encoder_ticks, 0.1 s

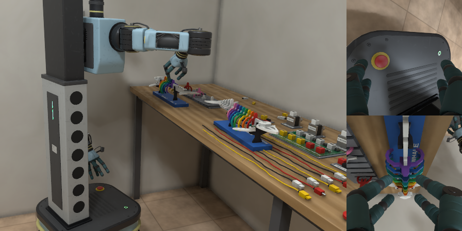R joints 93 68 -95 127 -81 53 74, 421 -115 895, 18 55 -81, -94 33 1, 35, tips 18 -26 131, 19 26 131, -19 25 131, -19 -25 131. L joints -15 15 -45 45 -60 13 -161, 126 107 345, 19 -49 -85, -5 -87 49, 112, tips 19 66 131, 19 -66 131, -19 -66 131, -19 66 131. Torso joints 597. Base. Camera -764 -1355 1173, 67 69 -27, 73 -68 5
3102,2825,967,3490,1126,2650,2894,35,18,-26,131,19,26,131,-19,25,131,-19,-25,131,1874,2223,1536,2565,1366,2192,219,112,19,66,131,19,-66,131,-19,-66,131,-19,66,131,597,0,0,2048

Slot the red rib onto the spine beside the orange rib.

3113,2732,989,3387,1159,2673,2885,35,18,-25,131,19,25,131,-19,25,131,-19,-25,131,1874,2223,1535,2565,1366,2192,220,112,19,66,131,19,-66,131,-19,-66,131,-19,66,131,597,0,0,2048
